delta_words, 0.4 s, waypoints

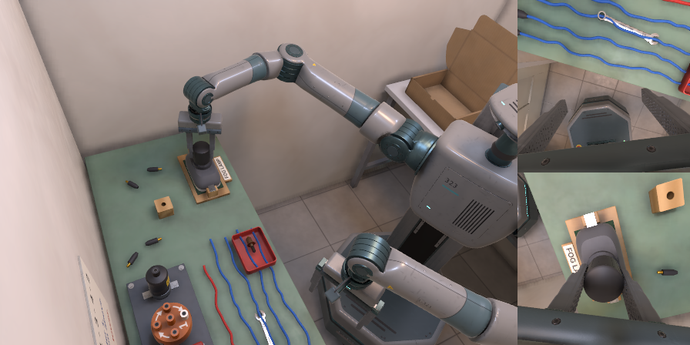R -106 977 865, 0 100 0, -100 0 -1, 55. L 273 931 355, 0 100 0, -77 0 64, 128. Base. Camera 1096, 7 77 63, 100 -9 0

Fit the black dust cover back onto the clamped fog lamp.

R down 17 tipaway 0 close 10 L left 2 down 1 tipaway 0 B500500500
